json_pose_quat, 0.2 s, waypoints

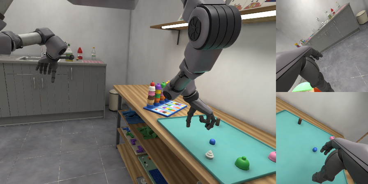R 53 -434 888, 1 0 -100, -3 -100 -1, 71, tips 15 3 125, 24 89 125, 5 90 125, -11 40 66, -27 38 60. L 312 333 1008, 9 21 -97, -76 -61 -20, 96, tips 15 12 123, 26 -105 124, 5 -106 125, -16 -106 122, -40 -102 103. Base. Camera -623 -117 1211, 96 -5 -27, -3 -100 8
{"right": {"position": [0.053, -0.434, 0.888], "rotation": [0.003, -1.000, 0.015, -0.004], "gripper": 0.071, "thumb": [0.015, 0.003, 0.125], "index": [0.024, 0.089, 0.125], "middle": [0.005, 0.090, 0.125], "ring": [-0.011, 0.040, 0.066], "little": [-0.027, 0.038, 0.060]}, "left": {"position": [0.312, 0.333, 1.008], "rotation": [0.116, -0.898, 0.423, 0.005], "gripper": 0.096, "thumb": [0.015, 0.012, 0.123], "index": [0.026, -0.105, 0.124], "middle": [0.005, -0.106, 0.125], "ring": [-0.016, -0.106, 0.122], "little": [-0.040, -0.102, 0.103]}, "base": [0.000, 0.000, 0.000]}

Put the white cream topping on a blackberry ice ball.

{"right": {"position": [0.002, -0.452, 0.868], "rotation": [0.004, -0.994, 0.107, -0.001], "index": [0.025, 0.089, 0.125], "middle": [0.005, 0.090, 0.126]}, "left": {"rotation": [0.117, -0.898, 0.423, 0.005]}}
